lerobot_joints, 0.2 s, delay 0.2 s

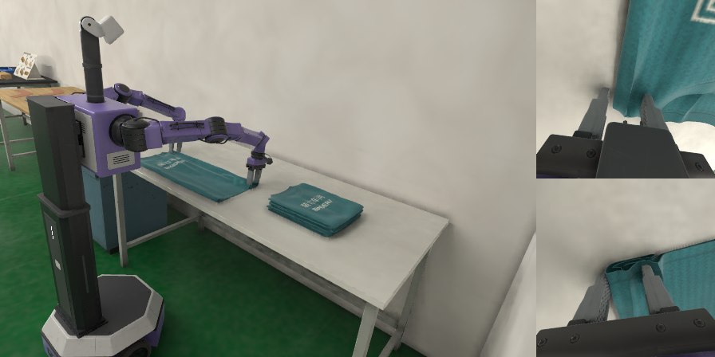R joints 96 26 50 44 -29 -93 -55, 628 -330 25, -14 -1 -99, -99 -3 14, 44. L joints 100 26 47 55 -30 -87 -46, 613 280 24, -14 0 -99, -99 -2 14, 44. Torso joints 711. Base. Camera -569 -1343 696, 73 56 -38, 64 -77 9
{"right_j1.pos": 95.7, "right_j2.pos": 26.4, "right_j3.pos": 49.8, "right_j4.pos": 43.6, "right_j5.pos": -28.9, "right_j6.pos": -92.5, "right_j7.pos": -55.0, "right_grip.pos": 47, "left_j1.pos": 99.9, "left_j2.pos": 26.1, "left_j3.pos": 47.4, "left_j4.pos": 54.9, "left_j5.pos": -30.1, "left_j6.pos": -87.2, "left_j7.pos": -46.0, "left_grip.pos": 47, "t1.pos": 711.4, "forward.pos": 0.0, "left.pos": 0.0, "turn_left.pos": 0.0}

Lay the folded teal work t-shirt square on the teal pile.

{"right_j1.pos": 96.8, "right_j2.pos": 26.8, "right_j3.pos": 49.9, "right_j4.pos": 44.3, "right_j5.pos": -29.3, "right_j6.pos": -92.4, "right_j7.pos": -54.8, "right_grip.pos": 60, "left_j1.pos": 100.0, "left_j2.pos": 26.9, "left_j3.pos": 49.5, "left_j4.pos": 54.9, "left_j5.pos": -31.3, "left_j6.pos": -88.6, "left_j7.pos": -45.1, "left_grip.pos": 60, "t1.pos": 714.0, "forward.pos": 0.0, "left.pos": 0.0, "turn_left.pos": 0.0}
